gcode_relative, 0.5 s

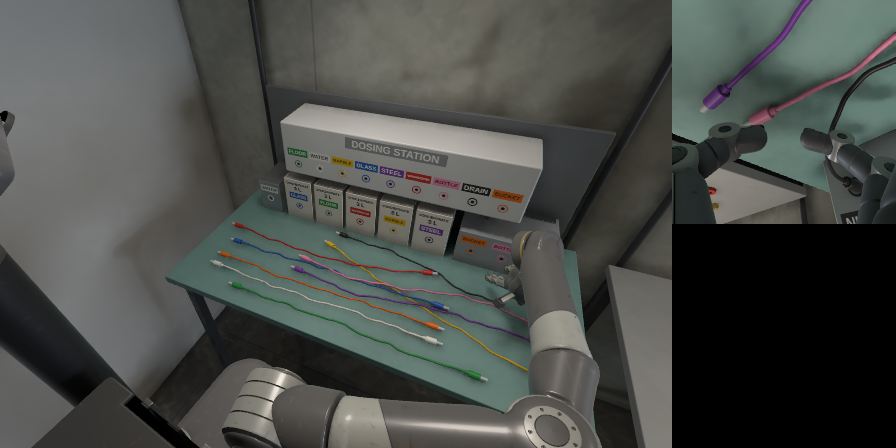R 651 -364 869, 27 -19 -94, 68 73 5, 30, tips 0 -28 158, 30 125 157, 0 26 160, -30 125 157. Base. Camera -73 -213 1648, 65 40 -65, 50 -86 -2

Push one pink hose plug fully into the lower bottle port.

G91 G1 X0.8 Y-1.1 Z-27.2 A-0.4 B0.3 C0.5 S30.4
